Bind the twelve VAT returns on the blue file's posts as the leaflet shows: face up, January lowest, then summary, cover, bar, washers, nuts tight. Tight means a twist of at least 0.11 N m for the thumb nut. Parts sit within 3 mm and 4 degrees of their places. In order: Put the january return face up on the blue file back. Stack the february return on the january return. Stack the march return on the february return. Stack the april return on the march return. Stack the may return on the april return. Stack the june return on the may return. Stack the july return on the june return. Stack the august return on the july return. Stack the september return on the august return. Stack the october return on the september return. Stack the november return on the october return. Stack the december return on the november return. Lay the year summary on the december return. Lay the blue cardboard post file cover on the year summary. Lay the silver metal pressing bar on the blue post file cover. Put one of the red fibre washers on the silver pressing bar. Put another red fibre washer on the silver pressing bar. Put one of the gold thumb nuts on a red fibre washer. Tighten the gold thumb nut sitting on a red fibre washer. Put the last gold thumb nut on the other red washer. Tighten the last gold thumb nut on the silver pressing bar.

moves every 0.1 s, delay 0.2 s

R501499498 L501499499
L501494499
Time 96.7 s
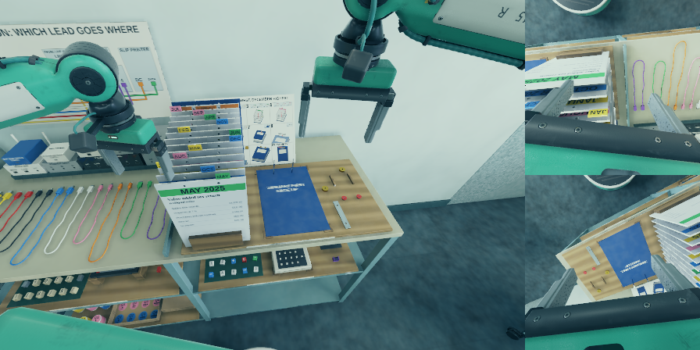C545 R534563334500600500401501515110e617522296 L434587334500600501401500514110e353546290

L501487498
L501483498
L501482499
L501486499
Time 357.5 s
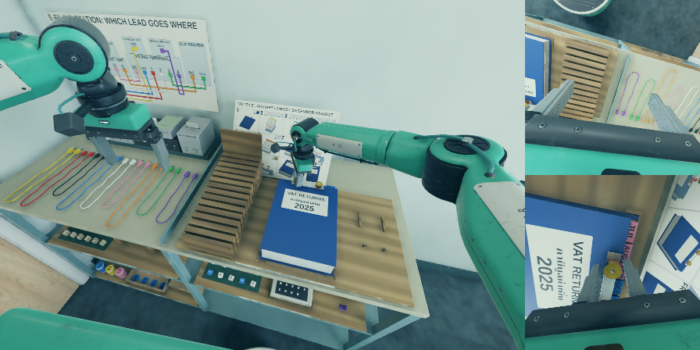C545 R532651389500600500477500597032e587568318 L434580333500600501401500515110e354544290

R501499499500445500500
R501499498500445500500
R501499498501445500500e498501501
R500499499501449500500
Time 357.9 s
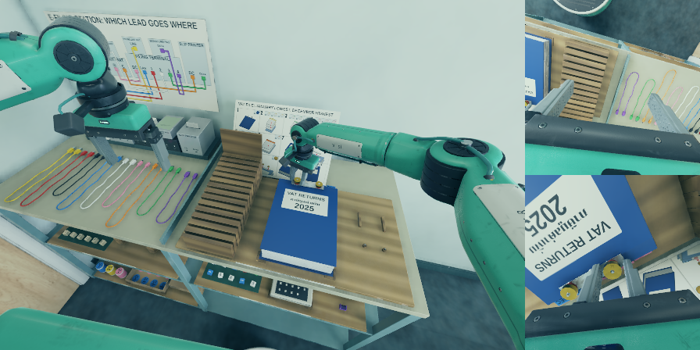C545 R532652389500600500413500548032e587570318 L434580333500600501401500515110e354544290

R500498499500468500500
R501499499500489500500
R501499499
R501499498500500500468
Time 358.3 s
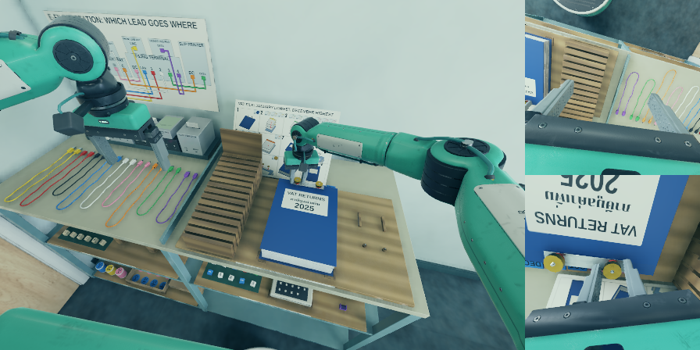C545 R532651389500600500400500491032e587569318 L434579333500600501401500514110e354544290

hold
hold
hold
R501499499500504500500
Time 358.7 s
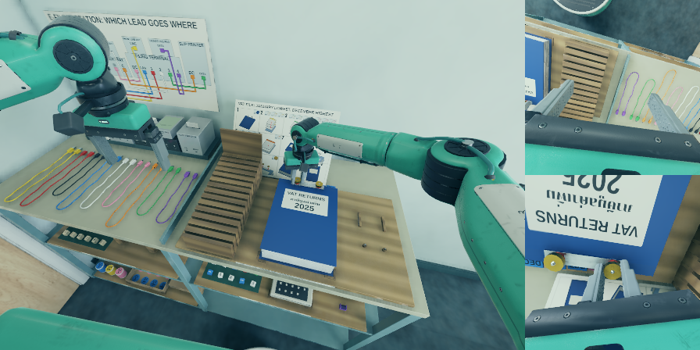C545 R532651388500600500400500491024e587569318 L434579333500600501401500514110e354544290

R501499499500523500500
R501499499500544500500
R501499499500553500500
R501499499500555500500
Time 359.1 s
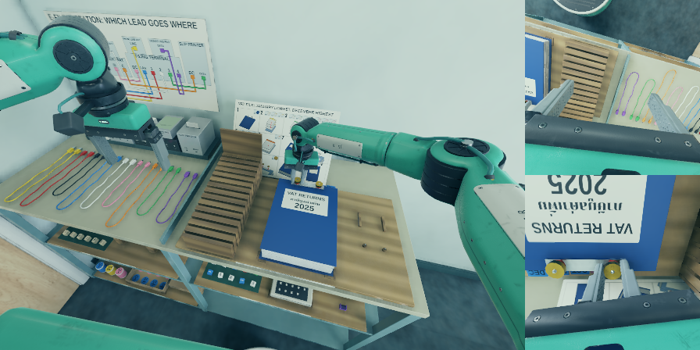C545 R532651389500600500401500515023e587569318 L434579333500600501401500515110e354544290

R501499499500556500500
R501499499500555500500
R501498499500555501500e497498501
R501498499500555501500
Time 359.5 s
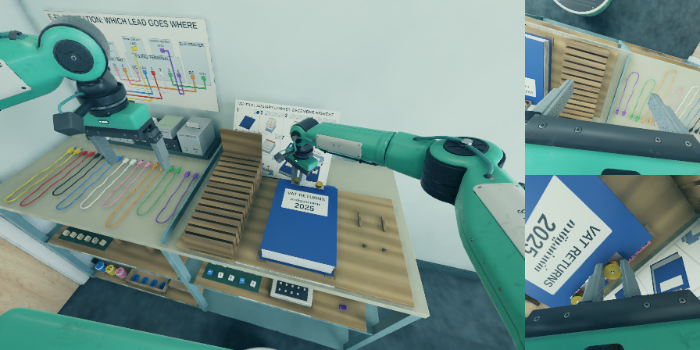C545 R532651389500600500444500583023e587569318 L434579333500600501401500514110e354544290

R501498499500555500500
R501498499500555500500
R501498498500555500500
R501498498500555500500e496497501
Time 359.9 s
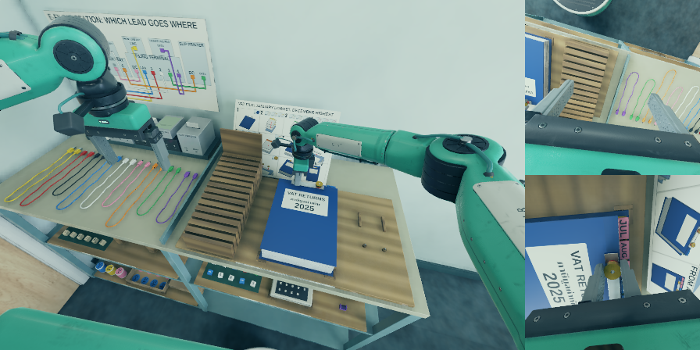C545 R532651389500600500524500597023e586568318 L434580333500600501401500515110e354544290

R501498498500555501500
R501498498500555501500
R501498498500555500500
R501498498500555500500
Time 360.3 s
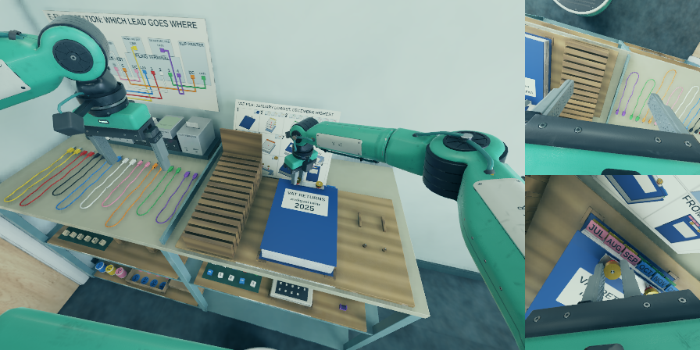C545 R532651389500600500588500547023e586566318 L434579333500600501401500515110e354544290

R501498498500556501500
R500498498500555501500e495495501
R500498498500555501500
R500498498500555501500
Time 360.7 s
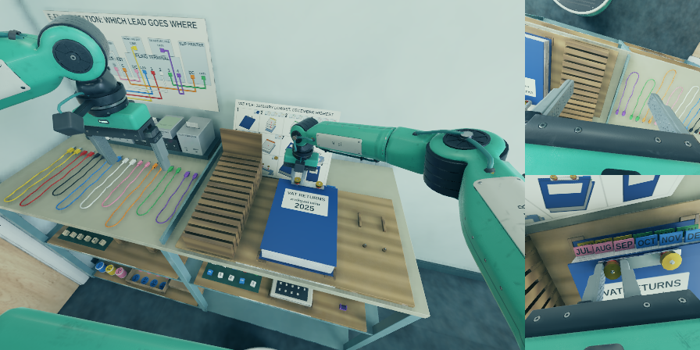C545 R532651389500600500594500466023e586565319 L434579333500600501401500514110e354544290

R500498498500555501500
R500498498500555501500
R500498498500555501500
R500498498500555501500
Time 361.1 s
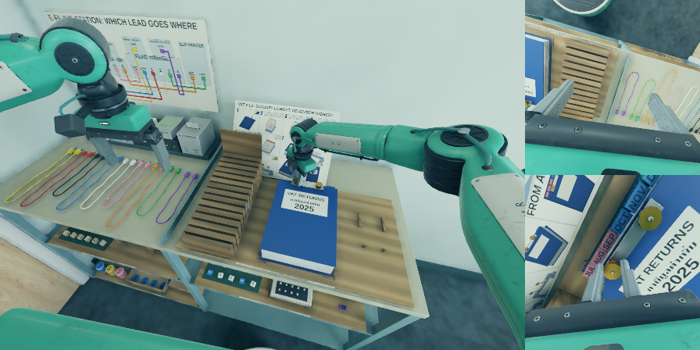C545 R532652389501600500538500408023e585564319 L434580333500600501401500515110e354544290

R500498499500555501500
R500498499500551501500
R500498499500532501500
R500498499500512501500
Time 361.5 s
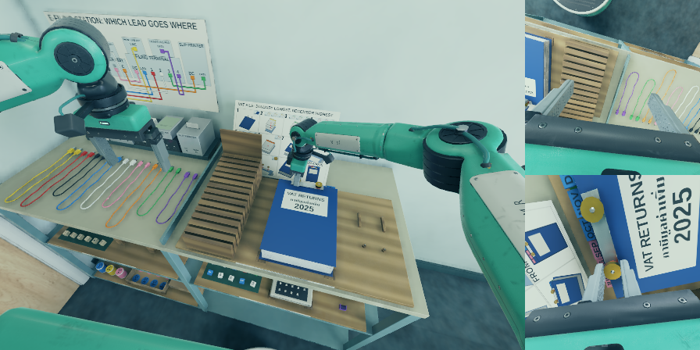C545 R532652389501600500458500409023e584562319 L434580333500600501401500515110e354544290

hold
hold
R500498499501499501510
R500498499501499501509
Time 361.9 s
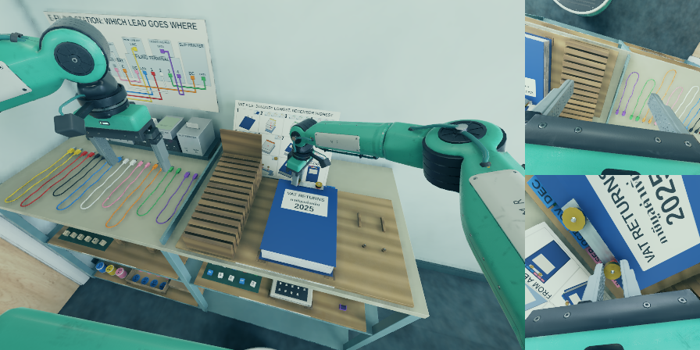C545 R532652388501600500441500419023e583562319 L434580333500600501401500514110e354544290

hold
hold
R502499499500496500500
R502499499500477500500
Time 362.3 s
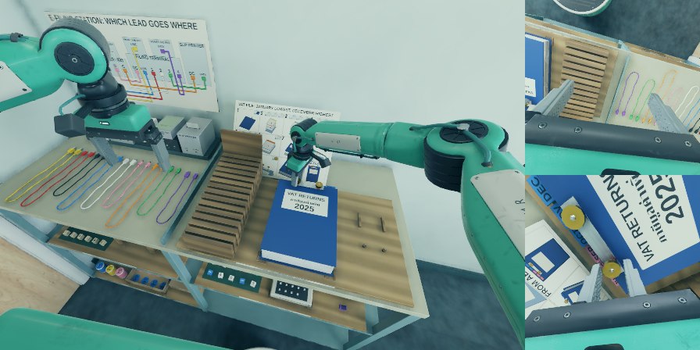C545 R532652389500600500441500419032e584562319 L434580333500600501401500514110e354544290

R501499498500456500500
R500499498500447499500
R501499498500445499500
R501499499500445500500
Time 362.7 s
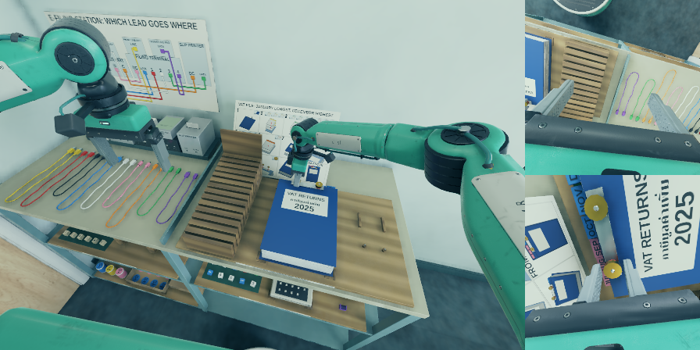C545 R532652389500600500482500402032e585563319 L434580333500600501401500515110e354544290

R501499499501445500500e498503501
R501499499501445500500
R500499499500445500500
R501499499500445500500
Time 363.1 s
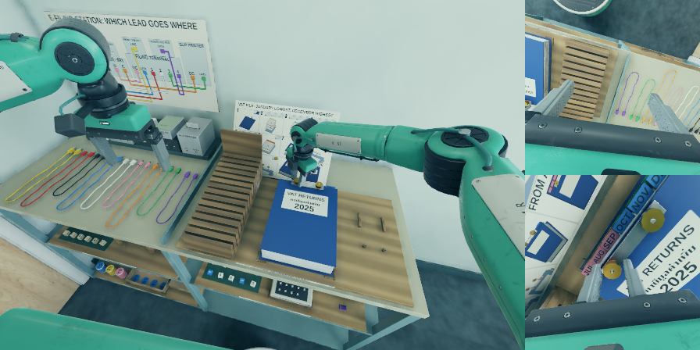C545 R532652389500600500561500421032e585564319 L434580333500600501401500514110e354544290

R500499498501445500500
R501499498501445500500
R501499499500445499500
R501499499500445499500
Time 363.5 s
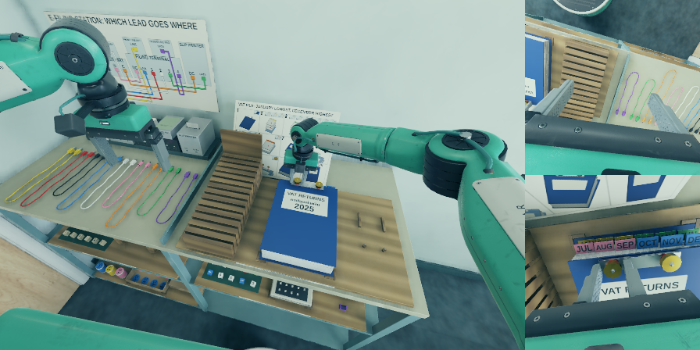C545 R532652388500600500600500492032e586566319 L434580333500600501401500515110e354544290

R500499498500445500500
R501499498500445500500
R501499499501445500500
R501499499500445500500
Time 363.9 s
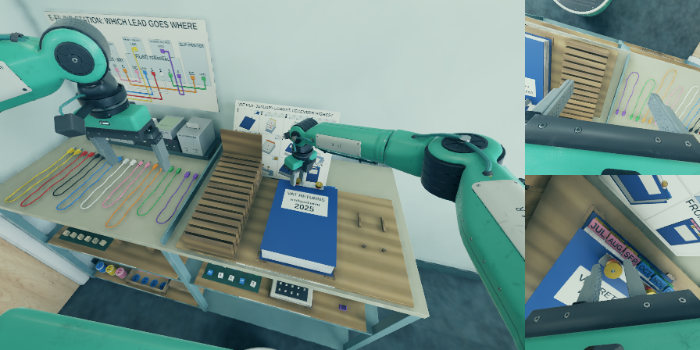C545 R532652389500600500573500569032e586567319 L434580333500600501401500515110e354544290

R501499499500445500500
R501499499500445500500
R501499499500445500500e497502501
R501499498500445500500
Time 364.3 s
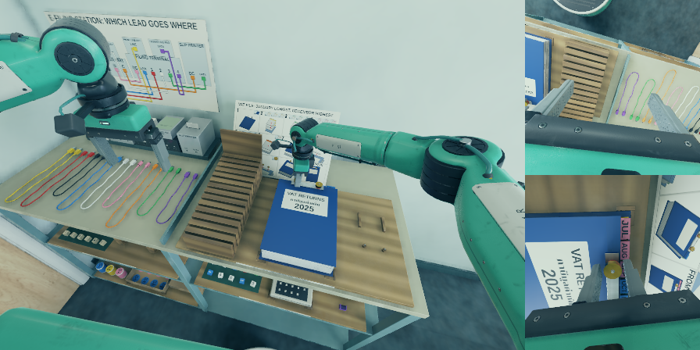C545 R532652389500600500498500600032e587569318 L434580333500600501401500515110e354544290

R501499498500445500500
R501499499500445500500
R501499499501445500500
R501499499501445500500
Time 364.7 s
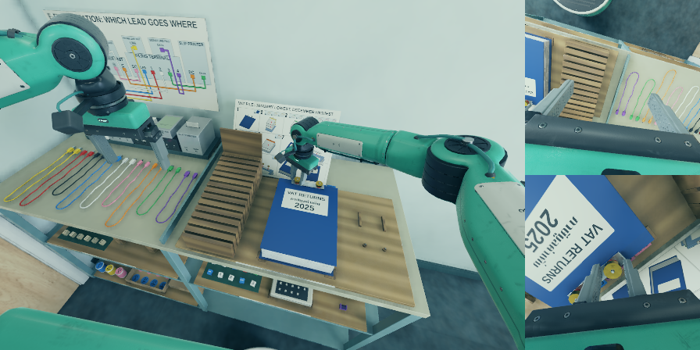C545 R532651389500600500424500565032e587568318 L434579333500600501401500515110e354544290

R501499498500449500500
R500499498500468500500
hold
hold
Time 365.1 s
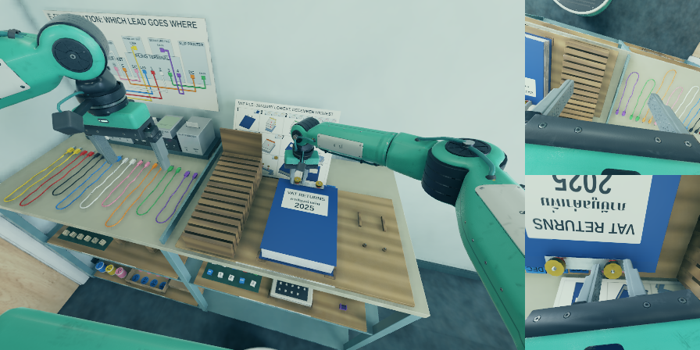C545 R532651389500600500400500495032e588570318 L434579333500600501401500515110e354544290

R501499499500500500468
hold
hold
hold
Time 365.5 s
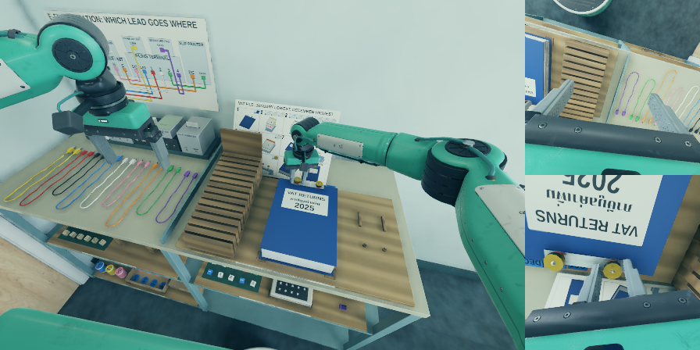C545 R532651389500600500400500490024e588570318 L434579333500600501401500515110e354544290

R501499499500504500500
R501499499500523500500e495496501
R501499499500544500500
R501499499500554500500
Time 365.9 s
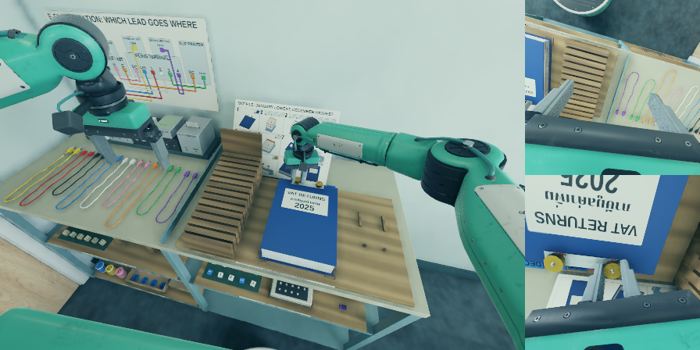C545 R532651389500600500400500497023e587570318 L434579333500600501401500514110e354544290

R501499499500555500500
R501499499500555500500
R501499499500555501500
R501499498500555501500
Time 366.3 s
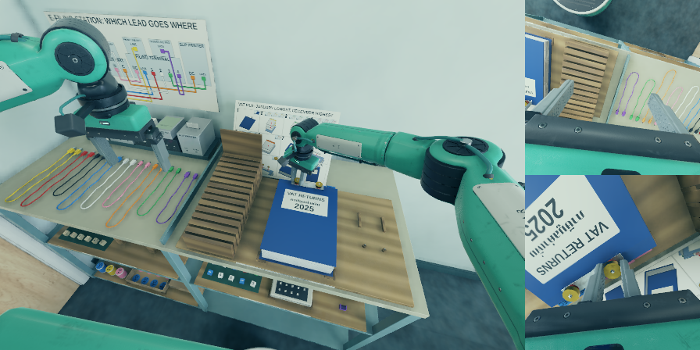C545 R532652389500600500428500570023e587569318 L434580333500600501401500514110e354544290

R501499498500555501500
R501499498500555501500
R501499499500555500500
R501498499500555500500
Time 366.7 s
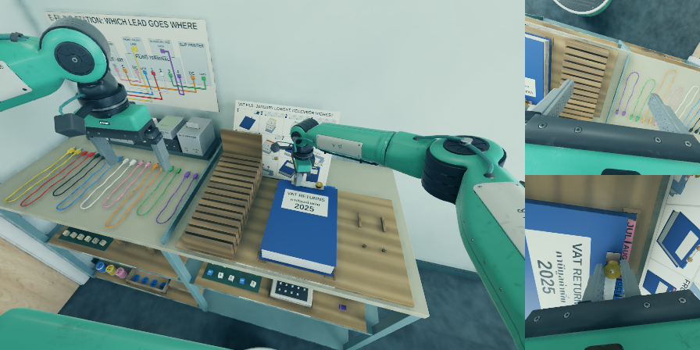C545 R532652389500600500503500600023e587568318 L434580333500600501401500514110e354544290

R501498499500555501500e497498501
R501498498500555501500
R501498498500556501500
R501498498500555501500
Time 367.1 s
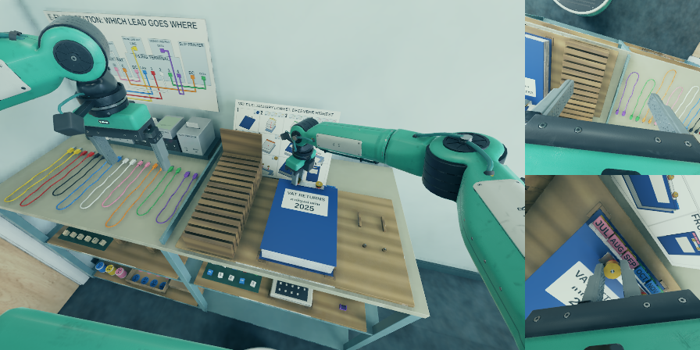C545 R532651389500600500576500565023e586567319 L434579333500600501401500515110e354543290

R501498498500555501500
R501498498500555501500
R500498499500555501500e494498502
R500498499499555501500
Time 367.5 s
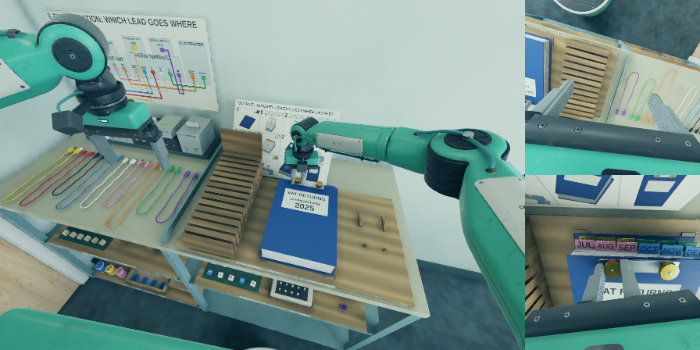C545 R532651389500600500599500486023e586565319 L434579333500600501401500515110e354544290

R500498499500555501500
R501498499500555501500
R501498499500555501500
R501498499500555500500
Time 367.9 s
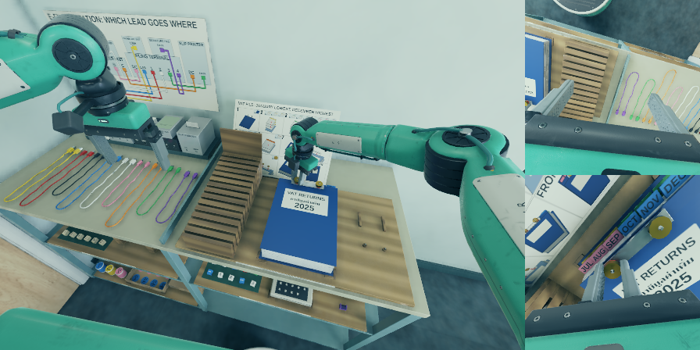C545 R532651389500600500557500418023e585564319 L434579333500600501401500515110e354544290

R501498499500555500500e494496501
R500498499500556501500
R500498499500552501500
R501498499500532500500
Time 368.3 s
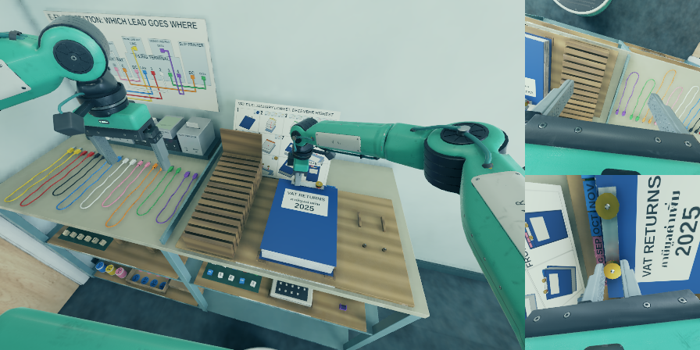C545 R532652389500600500477500403023e584563319 L434580333500600501401500514110e354544290

R501498499500511500500
hold
hold
R500498499500500501510
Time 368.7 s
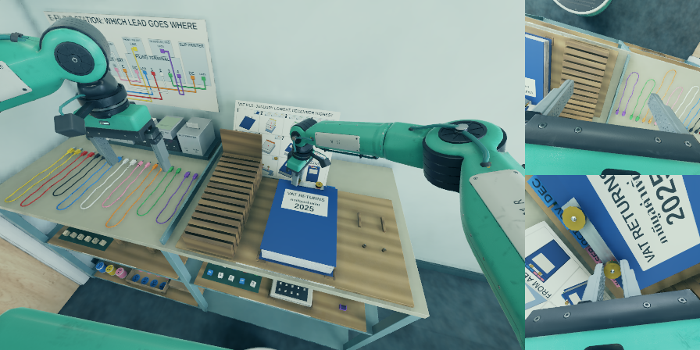C545 R532652389501600500441500419023e584562319 L434580333500600501401500515110e354544290

R500498499500500501509
R501499498500496500500
R501499498501477500500
R501499498501456500500
